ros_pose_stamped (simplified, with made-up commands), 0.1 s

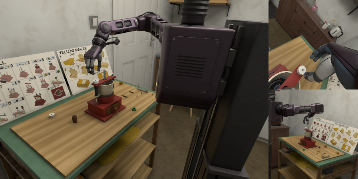R 426 -178 268, 1 0 -100, 20 98 1, 38, tips 13 14 104, 20 65 105, 6 65 105, -8 33 55, -18 33 50. Base. Camera 103 488 523, 17 -88 -43, -98 -22 5
pose: {position: {x: 0.4256, y: -0.1781, z: 0.2678}, orientation: {x: 0.100, y: 0.995, z: 0.002, w: 0.005}}
gripper: {position: 0.0383}
thumb: {thumb_x: 0.0126, thumb_y: 0.0141, thumb_z: 0.1042}
index: {index_x: 0.0199, index_y: 0.0649, index_z: 0.1053}
middle: {middle_x: 0.0058, middle_y: 0.0650, middle_z: 0.1052}
ring: {ring_x: -0.0084, ring_y: 0.0335, ring_z: 0.0555}
little: {little_x: -0.0178, little_y: 0.0334, little_z: 0.0497}
base: {forward: 0.0000, left: 0.0000, turn_left: 0.000}

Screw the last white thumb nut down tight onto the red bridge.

pose: {position: {x: 0.4260, y: -0.1780, z: 0.2756}, orientation: {x: 0.100, y: 0.995, z: 0.002, w: 0.004}}
gripper: {position: 0.0384}
thumb: {thumb_x: 0.0126, thumb_y: 0.0142, thumb_z: 0.1042}
index: {index_x: 0.0196, index_y: 0.0654, index_z: 0.1055}
middle: {middle_x: 0.0058, middle_y: 0.0652, middle_z: 0.1054}
ring: {ring_x: -0.0085, ring_y: 0.0335, ring_z: 0.0549}
little: {little_x: -0.0184, little_y: 0.0334, little_z: 0.0491}
base: {forward: 0.0001, left: -0.0002, turn_left: 0.000}
